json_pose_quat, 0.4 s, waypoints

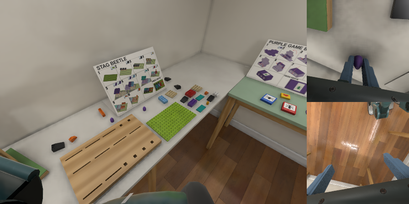R 271 -388 281, 1 1 -100, 0 100 1, 110. L 47 815 18, 3 26 -97, -99 14 0, 19. Base. Camera 110 23 580, 72 20 -66, 27 -96 0
{"right": {"position": [0.271, -0.388, 0.281], "rotation": [0.005, -0.001, 1.000, 0.003], "gripper": 0.110}, "left": {"position": [0.047, 0.815, 0.018], "rotation": [0.098, -0.649, 0.749, 0.086], "gripper": 0.019}, "base": [0.000, 0.000, 0.000]}

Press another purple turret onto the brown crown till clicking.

{"right": {"position": [0.271, -0.388, 0.282]}, "left": {"position": [0.047, 0.814, 0.093], "rotation": [0.100, -0.638, 0.759, 0.084], "gripper": 0.000}}
